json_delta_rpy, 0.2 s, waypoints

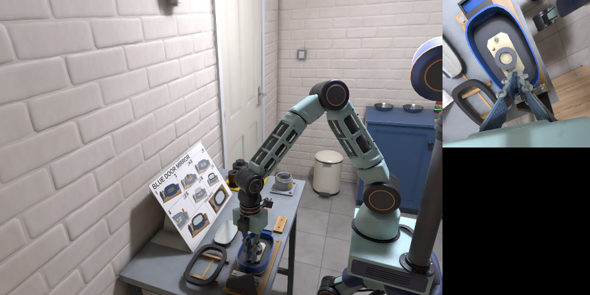R 392 240 870, 0 0 -100, -98 19 0, 7. Base. Camera 107 967 1601, 42 -82 -40, -90 -43 -6

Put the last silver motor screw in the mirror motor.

{"arm": {"position": {"x": -0.5, "y": 0.4, "z": 0.8}, "rotation": {"roll": 0.0, "pitch": -0.2, "yaw": 10.9}, "grip": 0.16}}
